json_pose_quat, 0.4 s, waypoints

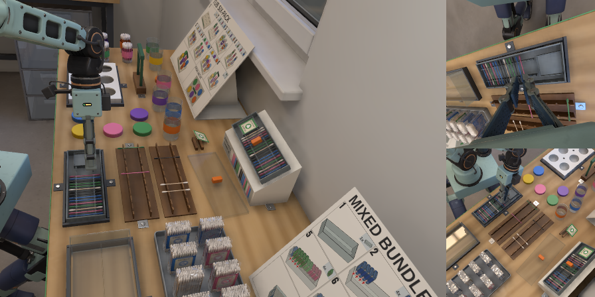R 282 88 58, 9 -32 -94, -26 91 -33, 11. Camera 480 -592 701, 13 77 -63, 98 -2 18
{"arm": {"position": [0.282, 0.088, 0.058], "rotation": [0.024, -0.136, 0.976, -0.167], "gripper": 0.011}}

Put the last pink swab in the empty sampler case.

{"arm": {"position": [0.362, 0.110, 0.059], "rotation": [0.024, -0.136, 0.976, -0.169]}}
